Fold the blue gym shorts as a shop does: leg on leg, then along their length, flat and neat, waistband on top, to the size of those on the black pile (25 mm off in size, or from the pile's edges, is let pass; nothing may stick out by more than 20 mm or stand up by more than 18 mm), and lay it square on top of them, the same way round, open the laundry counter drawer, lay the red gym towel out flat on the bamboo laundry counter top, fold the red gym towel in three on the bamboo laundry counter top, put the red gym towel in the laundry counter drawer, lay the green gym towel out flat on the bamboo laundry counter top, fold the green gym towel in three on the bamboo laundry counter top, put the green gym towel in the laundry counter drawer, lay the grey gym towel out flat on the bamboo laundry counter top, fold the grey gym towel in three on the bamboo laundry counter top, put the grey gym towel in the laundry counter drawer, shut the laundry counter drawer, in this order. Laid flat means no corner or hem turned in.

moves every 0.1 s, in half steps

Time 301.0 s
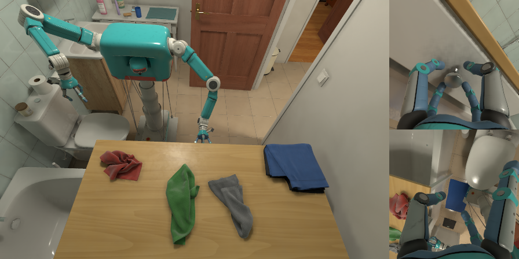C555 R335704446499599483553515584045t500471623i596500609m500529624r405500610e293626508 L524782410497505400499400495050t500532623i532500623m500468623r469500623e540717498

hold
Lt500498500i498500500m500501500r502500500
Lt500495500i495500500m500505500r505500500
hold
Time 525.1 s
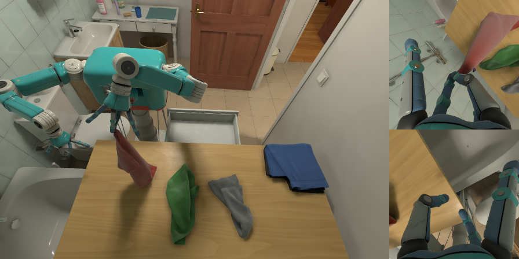C555 R349719366504598483477517596031t500478623i596500609m500522623r404500608e285666413 L434634345472578444498558581000t500502623i583500619m500495627r417500619e504635397

L500490502493514491500
L502490502493514491500
L500490502493512491500
hold
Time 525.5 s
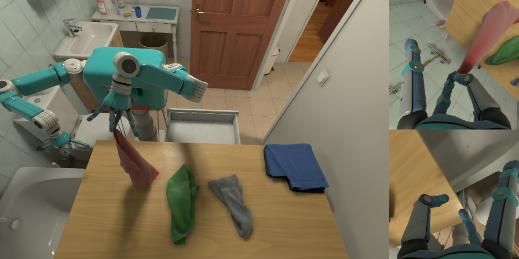C555 R349719366504598483477517596031t500478623i596500609m500522623r404500608e285666413 L435633345472577442510562578000t500502623i583500619m500495627r417500619e504635397

hold
hold
hold
E498494
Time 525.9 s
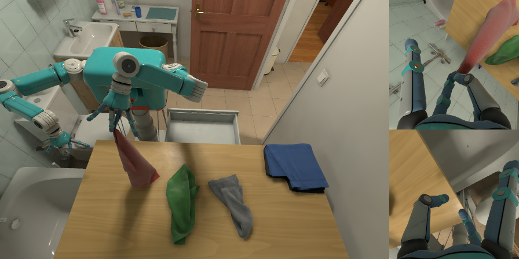C555 R349719366504598483477517596031t500478623i596500609m500522623r404500608e285666413 L435633345472577442509562578000t500502623i583500619m500495627r417500619e504635397

E494476
E490458
E489452
E492465
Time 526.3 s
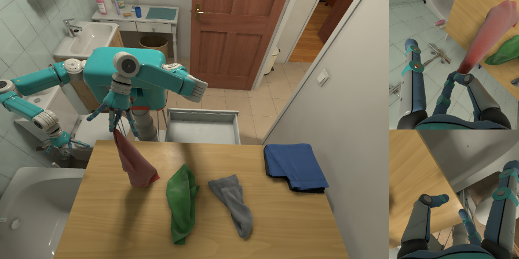C555 R349719366504598483477517596031t500478623i596500609m500522623r404500608e285666413 L435633345472577442509562578000t500502623i583500619m500495627r417500619e504635397

hold
hold
hold
hold
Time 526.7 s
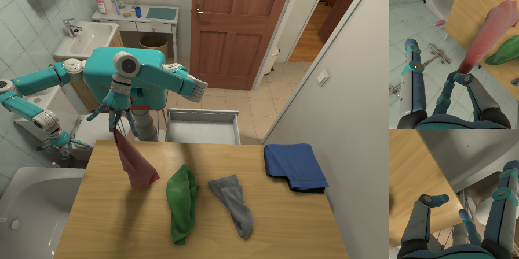C555 R349719366504598483477517596031t500478623i596500609m500522623r404500608e285666413 L435633345472577442509562578000t500502623i583500619m500495627r417500619e504635397

hold
hold
hold
hold
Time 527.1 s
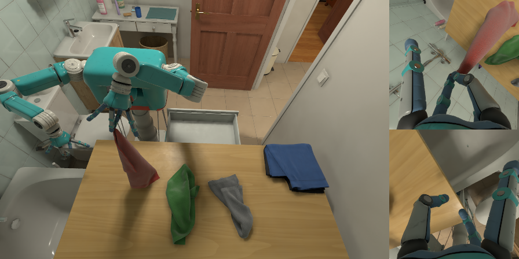C555 R349719366504598483477517596031t500478623i596500609m500522623r404500608e285666413 L435633345472577442509562578000t500502623i583500619m500495627r417500619e504635397

hold
hold
hold
hold
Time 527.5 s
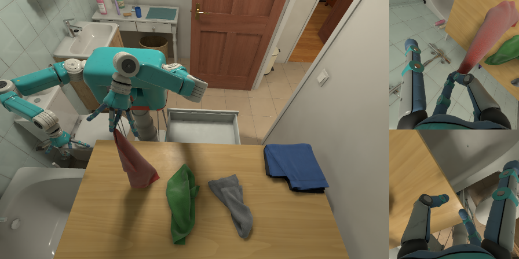C555 R349719366504598483477517596031t500478623i596500609m500522623r404500608e285666413 L435633345472577442509562578000t500502623i583500619m500495627r417500619e504635397

hold
hold
hold
hold
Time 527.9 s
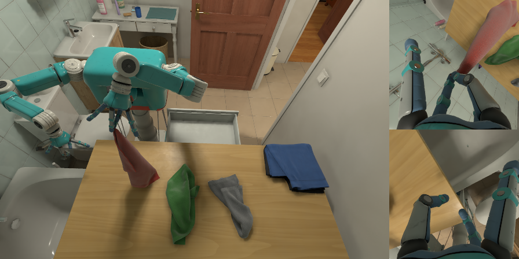C555 R349719366504598483477517596031t500478623i596500609m500522623r404500608e285666413 L435633345472577442509562578000t500502623i583500619m500495627r417500619e504635397

hold
hold
R498496500500500494500 L498508504500506498500
R496494498502500488500 L496518506500510496500
R496492496502502484500 L494522506502510496500
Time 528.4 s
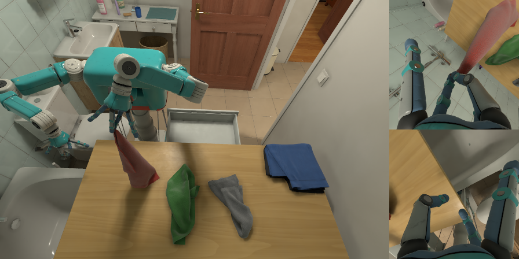C555 R349719365507598483478518596031t500478623i596500609m500522623r404500608e283666414 L434635345471577443512562578000t500502623i583500619m500495627r417500619e505636397

R496492496502502482500 L494524508502510496500
R494492494502502482500 L492526508502512496500
R494492494500502480500 L490528508502514494500
R496492492501502478500 L488528508502514494500
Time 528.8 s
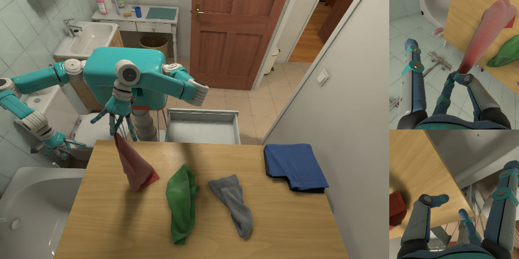C555 R348718364522597485482519597031t500478623i596500609m500522623r404500608e280667418 L432642346469579448522560577000t500502623i583500619m500495627r417500619e506639395

R496492492503502478500 L484528510502514494500
R494494492505502476500 L482528510502514494500
R494494492505502474500 L482528510502516494500
R494494490505502474500 L480528510500516494500
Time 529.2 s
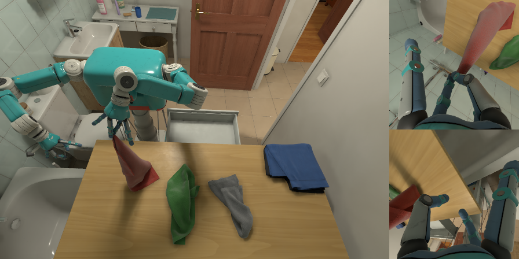C555 R347717361539591487487519597031t500478623i596500609m500522623r404500608e277670422 L428649348467581453533557575000t500502623i583500619m500495627r417500619e505643394

R494494488505502474500 L476528509500516494500
R494496488507502472500 L472526509502516494500
R494498490507502472500 L470524511502516496500
R494496488505502472500 L468522511500516496500
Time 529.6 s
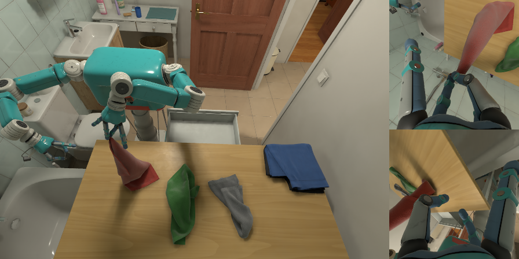C555 R347716358557582491493516598031t500478623i596500609m500522623r404500608e275674424 L422655350464583458544555571000t500502623i583500619m500495627r417500619e502646392

R496496488507502474500 L468522511500516494500
R498498490507500474500 L470520511500516494500
R498500490505500476500 L470518509500516496500
R498500490505500478500e502522500 L470514509500516496500
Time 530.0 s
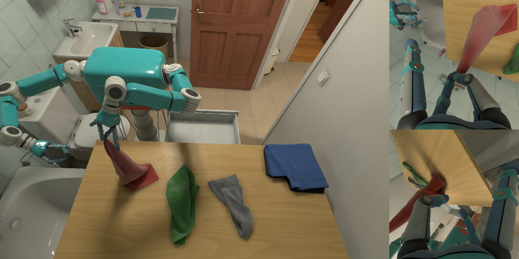C555 R346716356571570494496513599031t500478623i596500609m500522623r404500608e275680424 L415660352463585462555553565000t500502623i583500619m500495627r417500619e498648390

R500500490505500478500e504520496 L468512509498516496500
R502502490504500480500e508530492 L470510509498516496500
R502502490502500482500e510542494 L470510509498514496500
R502500492502500482500e510542496 L472506507498514496500
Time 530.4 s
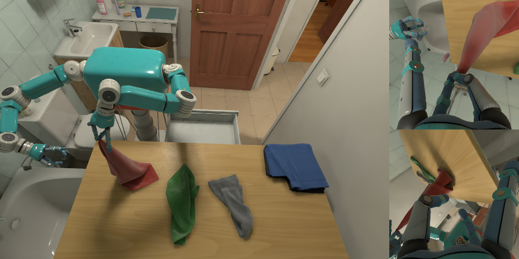C555 R347716353581558496498510599031t500478623i596500609m500522623r404500608e277686423 L409664353461586466563552558000t500502623i583500619m500495627r417500619e493649388

R502502494502500482500e510536496 L472506507498514496500
R502502492502500484500 L474506507500512496500
R502502494502500488500e512530492 L478504507500510498500
R502500498502500492500 L488500504
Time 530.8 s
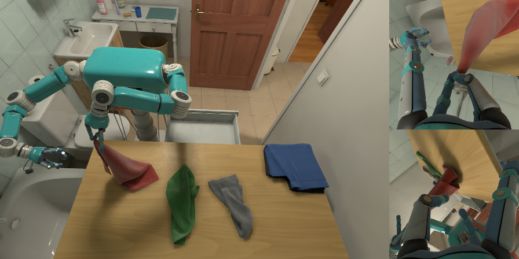C555 R347717351588548497499508600031t500478623i596500609m500522623r404500608e279693422 L403665354461587469570550551000t500502623i583500619m500495627r417500619e488649387

hold
hold
hold
hold
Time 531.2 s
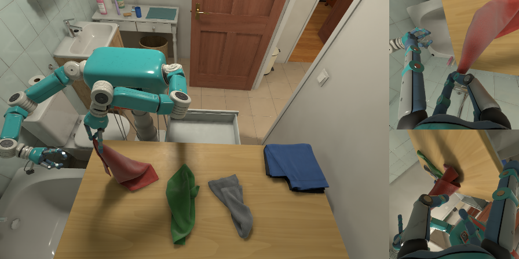C555 R347717351588547498499507600031t500478623i596500609m500522623r404500608e279694422 L402665354460587469570550551000t500502623i583500619m500495627r417500619e488649387

L500498502
hold
hold
hold
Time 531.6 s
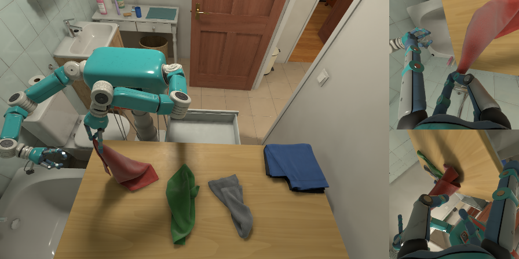C555 R347717351588547498499507600031t500478623i596500609m500522623r404500608e279694422 L402666354460587469570550551000t500502623i583500619m500495627r417500619e488649387

hold
hold
hold
hold
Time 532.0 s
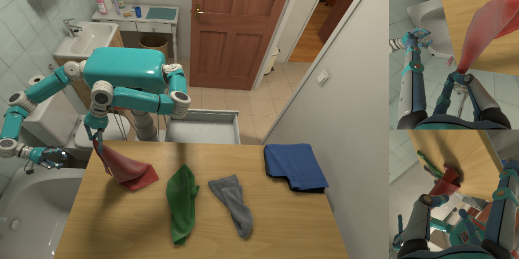C555 R347717351588547498499507600031t500478623i596500609m500522623r404500608e279694422 L402666354460587469570550551000t500502623i583500619m500495627r417500619e488649387

hold
hold
hold
hold
hold
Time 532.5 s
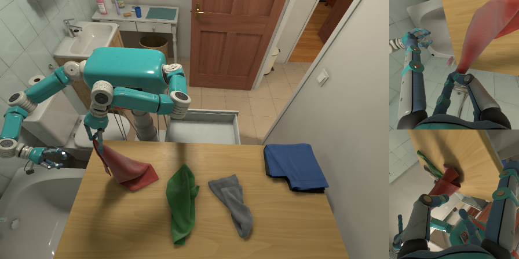C555 R347717351588547497499507600031t500478623i596500609m500522623r404500608e279694422 L402666354460587469570550551000t500502623i583500619m500495627r417500619e488649387

hold
hold
hold
hold
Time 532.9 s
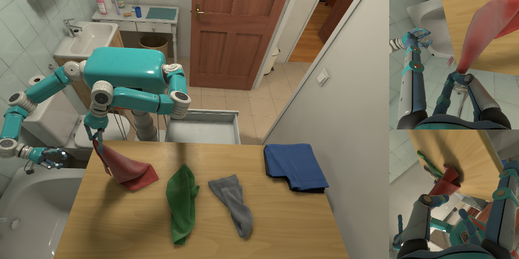C555 R347717351588547498499507600031t500478623i596500609m500522623r404500608e279694422 L402666354460587469570550551000t500502623i583500619m500495627r417500619e488649387

hold
hold
hold
hold
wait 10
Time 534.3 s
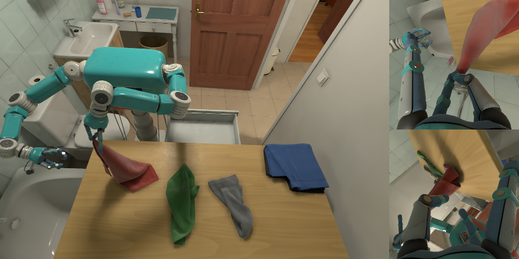C555 R347717351588547498499507600031t500478623i596500609m500522623r404500608e279694422 L402666354460587469570550551000t500502623i583500619m500495627r417500619e488649387

R494498504 L488504506
R486498506 L476514507
R478498507e498512508 L468520509
R476500509e498516510 L464522509
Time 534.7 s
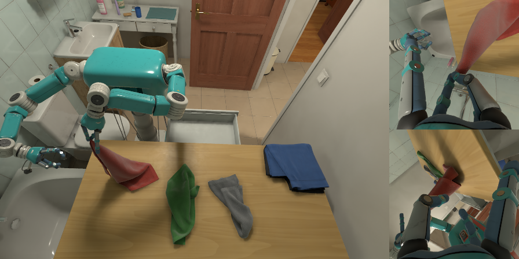C555 R344717352588547498499507600031t500478623i596500609m500522623r404500608e279695424 L397669356460587469570550551000t500502623i583500619m500495627r417500619e485650387

R476502509e498516512 L460524509
R474500509e498516510 L458526511
R472500511e500520510 L456528511
R472500511e500520510 L456528511
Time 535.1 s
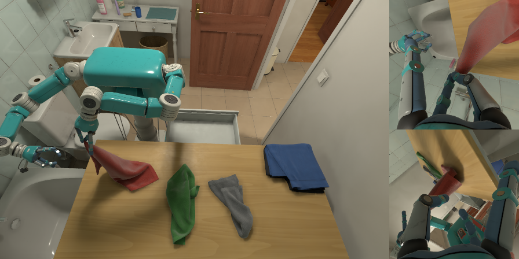C555 R338718354588547497499507600031t500478623i596500609m500522623r404500608e278699426 L388676357460587469570550551000t500502623i583500619m500495627r417500619e477653386

R472500511e498512510 L458528511
R474502509e498510510 L458526509
R474500509e498510510 L460524509
R476500509e500510506 L464524511
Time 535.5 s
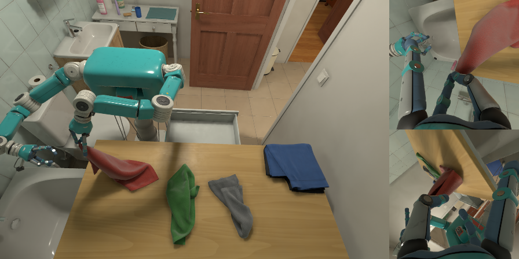C555 R332719355588547497499507600031t500478623i596500609m500522623r404500608e278702429 L379682359460587469570550551000t500502623i583500619m500495627r417500619e470655386

R480500508e498504506 L468520509
R484500508e496500506 L472518507
R490498506e498500502 L484510506
hold
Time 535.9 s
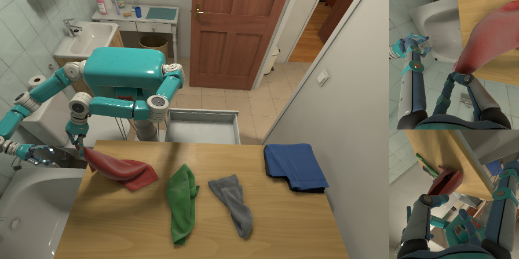C555 R329719356588547497499508600031t500478623i596500609m500522623r404500608e277702430 L374686360460587469570550551000t500502623i583500619m500495627r417500619e465657387

hold
hold
hold
hold
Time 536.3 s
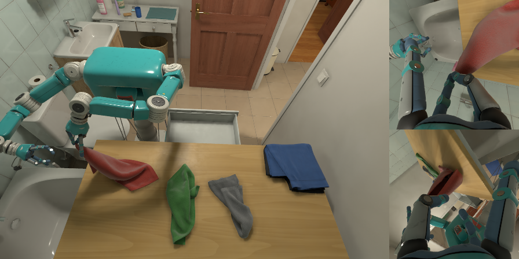C555 R329719356588547497499507600031t500478623i596500609m500522623r404500608e277702430 L374686360460587469570550551000t500502623i583500619m500495627r417500619e465657387

hold
hold
hold
hold
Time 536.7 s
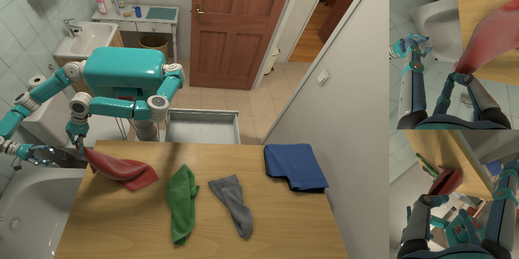C555 R329719356588547498499507600031t500478623i596500609m500522623r404500608e277702430 L374686360460587469570550551000t500502623i583500619m500495627r417500619e465657387

hold
hold
hold
hold
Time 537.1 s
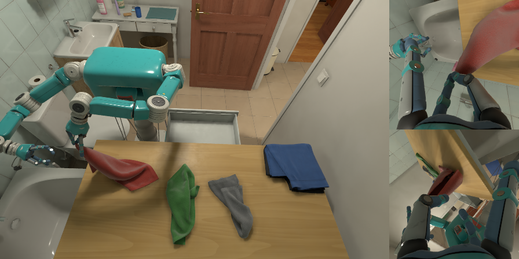C555 R329719356588547497499507600031t500478623i596500609m500522623r404500608e277702430 L374686360460586469570550551000t500502623i583500619m500495627r417500619e465657387

hold
hold
hold
hold
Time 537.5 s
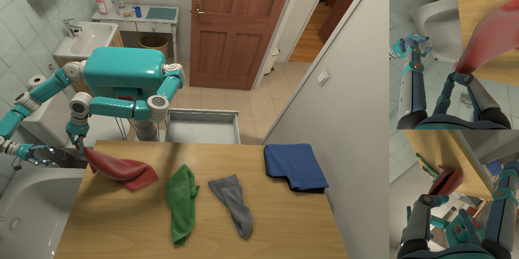C555 R329719356588547497499507600031t500478623i596500609m500522623r404500608e277702430 L374686360460586469570550551000t500502623i583500619m500495627r417500619e465657387

hold
hold
hold
hold
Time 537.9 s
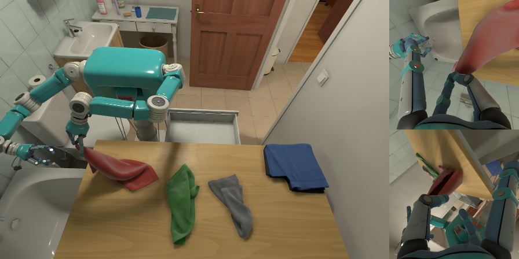C555 R329719356588547497499507600031t500478623i596500609m500522623r404500608e277702430 L374686360460586469570550551000t500502623i583500619m500495627r417500619e465657387

hold
hold
hold
hold
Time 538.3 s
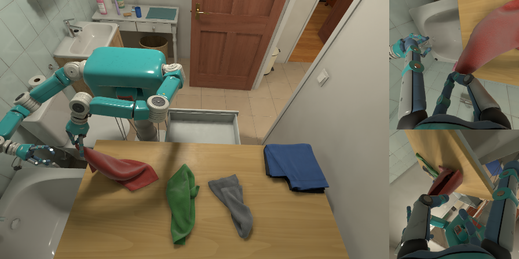C555 R329719356588547497499507600031t500478623i596500609m500522623r404500608e277702430 L374686360460586469570550551000t500502623i583500619m500495627r417500619e465657387

hold
hold
hold
hold
hold
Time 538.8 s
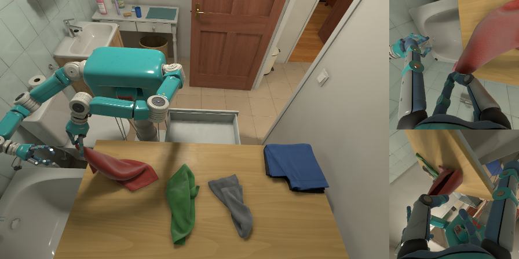C555 R329719356588547497499507600031t500478623i596500609m500522623r404500608e277702430 L374686360460586469570550551000t500502623i583500619m500495627r417500619e465657387

hold
hold
hold
hold
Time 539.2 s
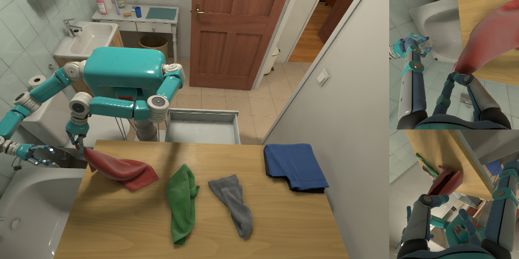C555 R329719356588547497499507600031t500478623i596500609m500522623r404500608e277702430 L374686360460587469570550551000t500502623i583500619m500495627r417500619e465657387

hold
hold
hold
hold
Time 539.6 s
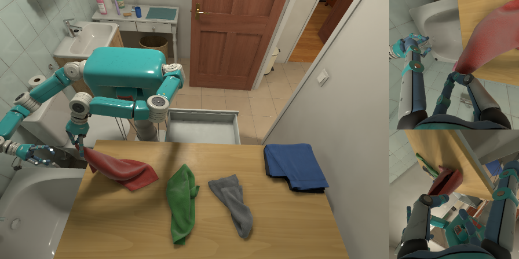C555 R329719356588547497499507600031t500478623i596500609m500522623r404500608e277702430 L374686360460587469570550551000t500502623i583500619m500495627r417500619e465657387

E496507
E486528
E474552
E467567
